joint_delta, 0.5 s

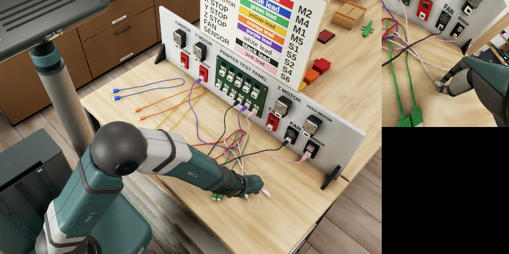R joints -70 27 120 -5 10, 218 505 15, -9 5 -99, 46 89 0, 1, tips 11 35 125, 16 57 126, 7 45 64. Torso joints 611. Base. Camera 473 30 1009, -45 42 -78, 69 72 -1

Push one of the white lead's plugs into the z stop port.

R517517541387761499t504508498i501493498m500499503 B500500500
